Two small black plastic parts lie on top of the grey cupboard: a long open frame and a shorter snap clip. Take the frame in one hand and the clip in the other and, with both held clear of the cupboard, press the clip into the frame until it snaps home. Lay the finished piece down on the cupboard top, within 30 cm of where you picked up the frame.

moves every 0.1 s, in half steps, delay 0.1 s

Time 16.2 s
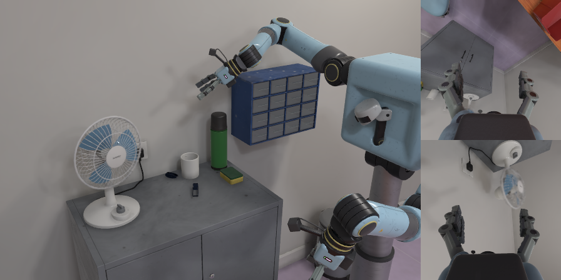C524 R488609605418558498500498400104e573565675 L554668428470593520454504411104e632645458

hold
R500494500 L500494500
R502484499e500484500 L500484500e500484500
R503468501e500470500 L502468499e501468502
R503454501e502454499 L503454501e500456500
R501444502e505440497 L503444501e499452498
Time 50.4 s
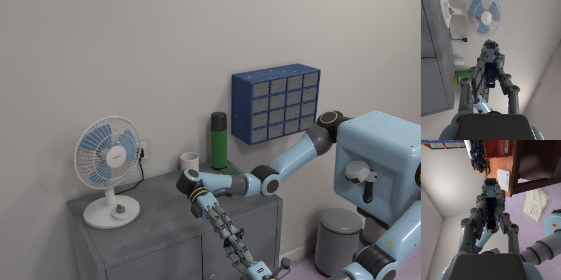C524 R511680486553535423486593534019e548681568 L513681481445464576514407466025e616698474

hold
hold
hold
R508502494
R503498501
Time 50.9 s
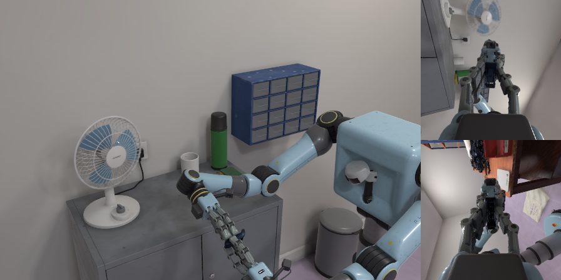C524 R512680485553536423486593534019e548681568 L514682481446464576514407466025e616698473

R499496507
R497494511
R496494509
R498496508
R498498505
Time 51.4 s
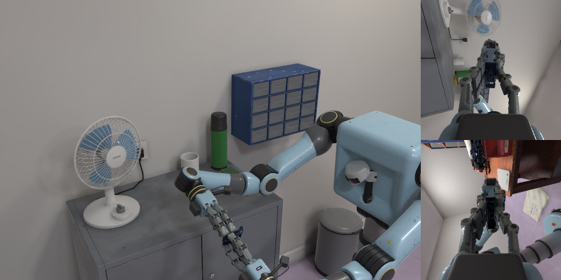C524 R510679488553535423486593533019e547680569 L512680483445464576514407466025e615698475

hold
hold
L502498499500500500523
hold
hold
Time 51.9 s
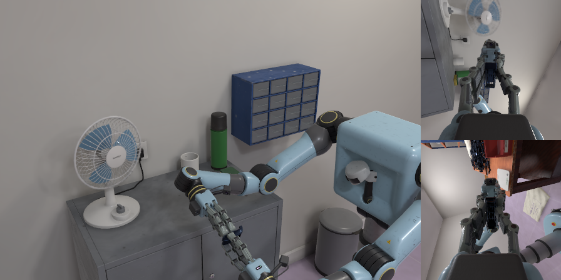C524 R510679488554535423486593533019e547680569 L512680483445465576514407466035e615698475

hold
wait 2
R501498502
R500496504
R494494510
R489490517
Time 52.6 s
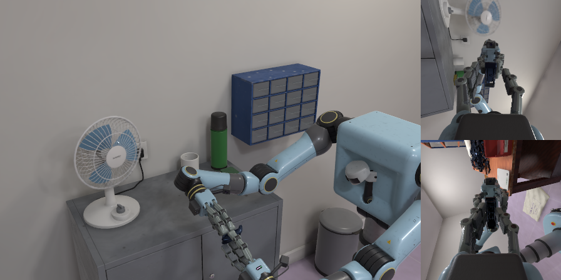C524 R510679489553536423486593533019e547680569 L512680483445464576514407466048e615698475

R478490527503502501500
R468490538505504502500
R449498545511510503500
R428514552521520505500
R414532555529530507500
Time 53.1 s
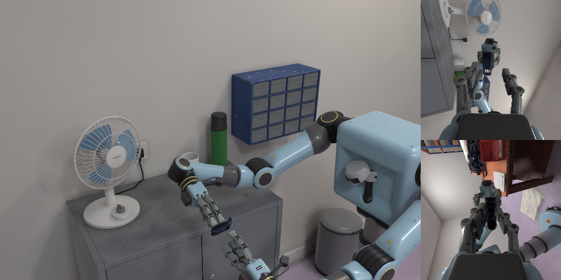C524 R501677498549541423487591539019e543676574 L512680483445464576514407466048e615698475

R407544555535536511500
R406550557539540513500
R407548559539540513500
R409546563540540515500
R414544564544540515500
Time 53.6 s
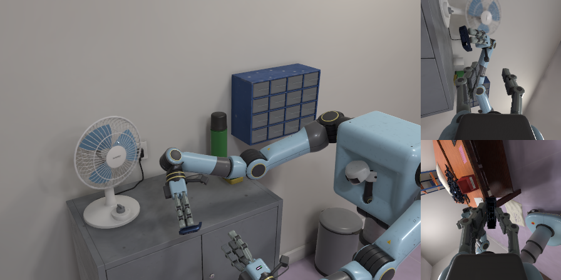C524 R477689513520567429497573568019e538670580 L512680483445464576514407466048e615698475

R428534577551534514500
R450522593559522512500
R468508610561514508500
R482500619563512503500
R489506615559512500500
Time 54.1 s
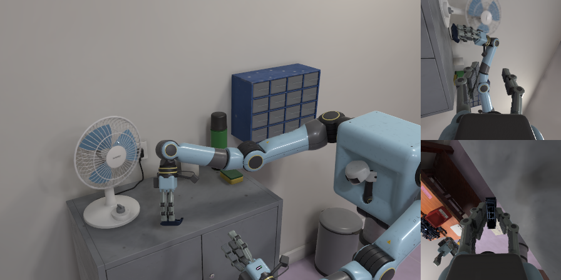C524 R462696536500594466509534593019e536662581 L512680483445464576514407466048e615698475

R494524599551512498500
R498540572538508498500
R499546541524504498500
R501544518512502501500
R503536505
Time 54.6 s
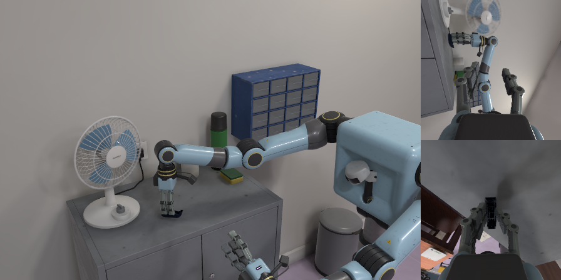C524 R461704556500600499517501599019e535660581 L512680483445464576514407466048e615698475

R501526502
R500516500500500500500
R502508499
R502502499
hold
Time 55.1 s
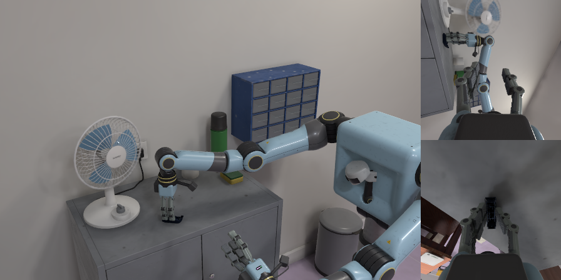C524 R461709556500600500517500599019e536663581 L512680483445464576514407466048e615698475

hold
R501502502
R501504502
hold
hold
R502500499500500500510
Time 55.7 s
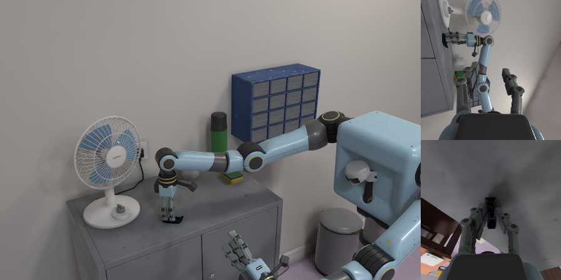C524 R461710556500600500517500599019e536663581 L512680483445464576514407466048e615698475

R502498499
hold
R501496502
R501488502
R501480502
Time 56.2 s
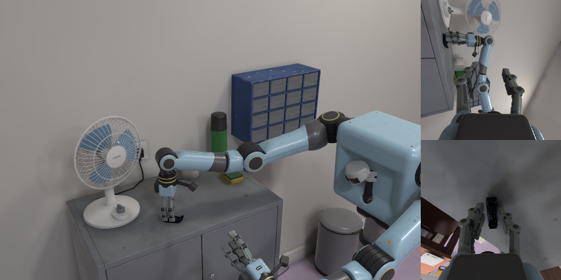C524 R461709556500600500517500599029e536664581 L512680483445464576514407466048e615698475

R503462501498500505500
R503448501497500511500
R503444501494500519500
R504450503492500527500
R506460503491500530500
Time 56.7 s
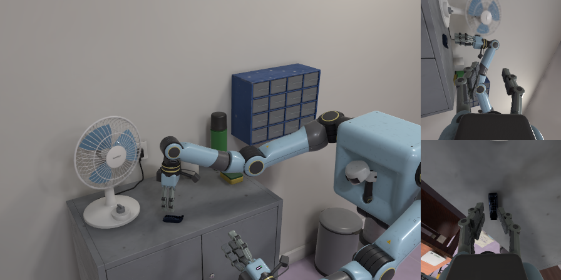C524 R461698556489599497517505598029e537668583 L512680483445464576514407466048e615698475

R506466503489500531500
R505472502490500528500
R504478500490500528500
R504482500492500523500
R504488503495500516500
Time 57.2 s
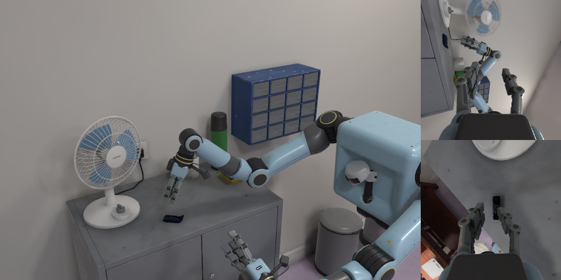C524 R462691556463592488514518597029e542684588 L512680483446464576514407466048e615698475

R503492501498500508500
hold
hold
hold
hold
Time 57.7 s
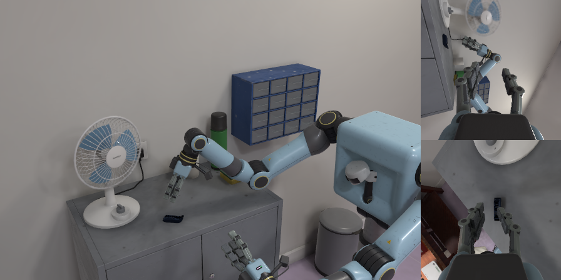C524 R463689556459590487513520597029e543687590 L512680483445464576514407466048e615698475

hold
hold
hold
hold
hold
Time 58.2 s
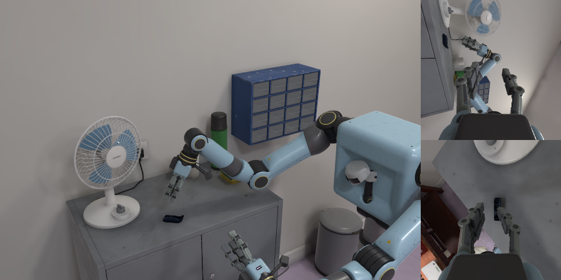C524 R463689556459590487513520597029e543687590 L512680483445464576514407466048e615698475

done
